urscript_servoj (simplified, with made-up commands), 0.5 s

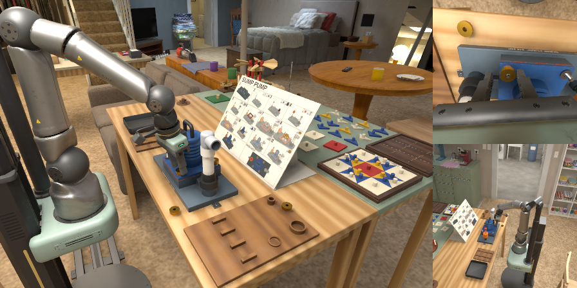R joints 41 -7 7 131 9 50 -50, 334 -167 95, 16 3 -99, -17 99 0, 41. Torso joints 374. Base. Camera 105 -837 542, 42 78 -47, 88 -48 -1
servoj([0.7117, -0.1224, 0.1147, 2.2875, 0.1649, 0.8649, -0.8646])
rq_move(160)
set_torso([0.374])
set_base([0.000, 0.000, 0.0000])

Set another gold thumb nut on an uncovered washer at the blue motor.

servoj([0.8193, -0.0571, -0.0496, 2.3066, 0.1711, 0.8039, -1.0068])
set_base([0.000, 0.000, 0.0002])
